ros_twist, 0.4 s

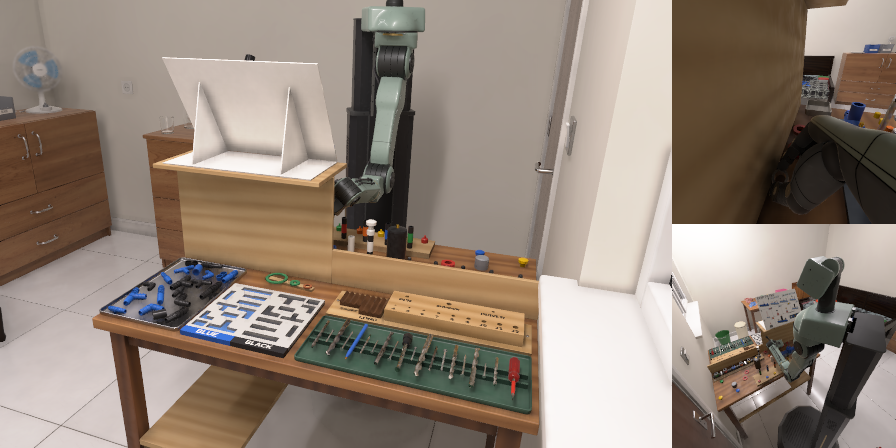R 579 -404 22, 51 -26 -82, -46 -89 0, 10, tips 19 34 148, 22 73 150, 8 52 82, -13 48 74. Base. Camera 1927 -451 642, -93 13 -35, 13 99 2

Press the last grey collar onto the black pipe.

twist: {linear: {x: 0.014, y: 0.201, z: 0.083}, angular: {x: 0.01, y: 0.00, z: 0.50}}
gripper: {position: 0.000}
thumb: {thumb_x: 0.001, thumb_y: -0.013, thumb_z: 0.003}
index: {index_x: -0.001, index_y: 0.011, index_z: 0.005}
middle: {middle_x: 0.000, middle_y: 0.000, middle_z: -0.009}
ring: {ring_x: 0.000, ring_y: 0.004, ring_z: -0.011}
cmd_vel: {linear: {x: 0.000, y: 0.000}, angular: {z: 0.000}}
